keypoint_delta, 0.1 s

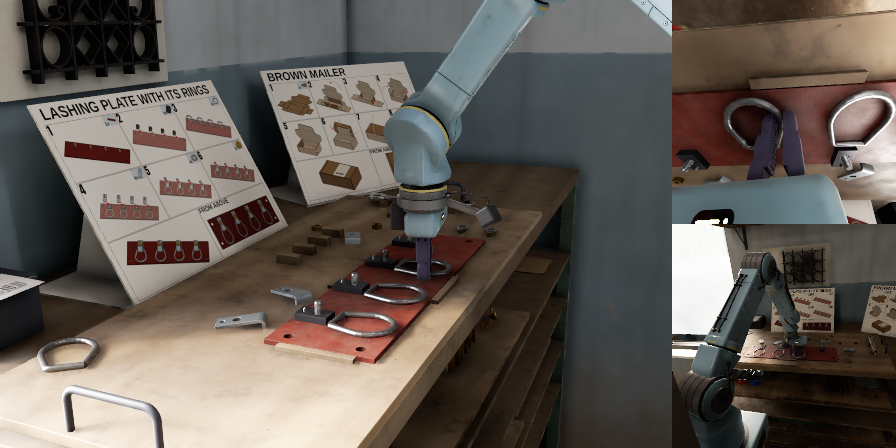R 116 335 981, 2 100 0, -28 1 -96, 8. Base. Camera 1187, 0 26 96, 100 2 0

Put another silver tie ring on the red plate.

R500500500503500510497500490 B500500500
